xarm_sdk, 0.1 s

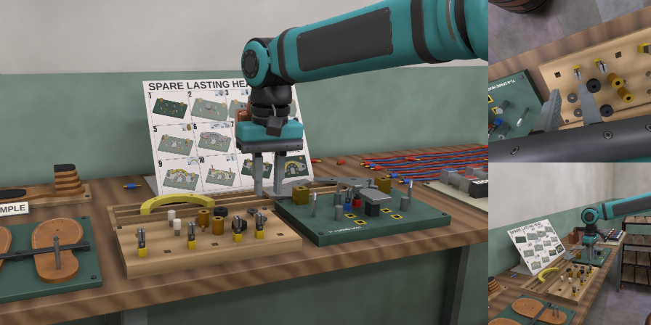R 497 -405 95, 0 -1 -100, 87 49 -1, 26. Base. Camera 348 403 379, 23 -93 -28, -97 -24 2
arm.set_servo_cartesian([496.8, -405.2, 94.8, -179.6, 0.2, 119.1])
arm.set_gripper_position(202)
base.move(0.0, 0.0, 0.0)

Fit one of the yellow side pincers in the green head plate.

arm.set_servo_cartesian([507.1, -392.4, 87.6, -180.1, 0.1, 124.4])
base.move(0.1, 0.0, 0.0)
